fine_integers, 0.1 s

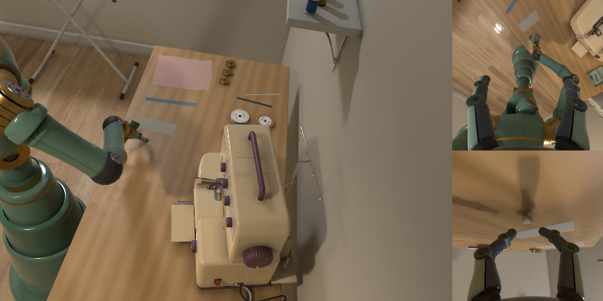R 401 -58 28, 62 12 -78, -21 98 -2, 26, tips 0 -19 96, 0 18 97. L 358 -14 566, 0 0 -100, 0 -100 0, 83, tips 0 50 96, 0 -49 97. Camera 5 -888 1069, 45 46 -77, 79 -61 10
40148,-5780,2808,-2757,24497,661,2575,0,-1857,9637,0,1808,9682,35832,-1378,56603,-31400,-21,29,8320,0,4966,9636,0,-4933,9671

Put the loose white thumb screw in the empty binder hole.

40155,-5776,2708,-2758,24497,663,2617,0,-1876,9640,0,1813,9686,35830,-1394,56604,-31406,-26,11,8320,0,4966,9636,0,-4933,9671
